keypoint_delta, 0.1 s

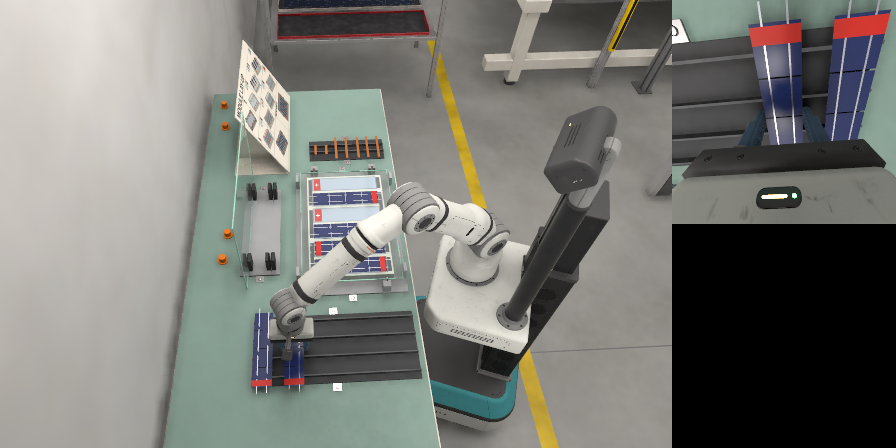R -113 1304 587, 0 100 0, -100 0 -5, 51. Base. Camera 1322, 0 79 61, 100 0 0

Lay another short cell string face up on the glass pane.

R500497501496501499505500499 B500500500
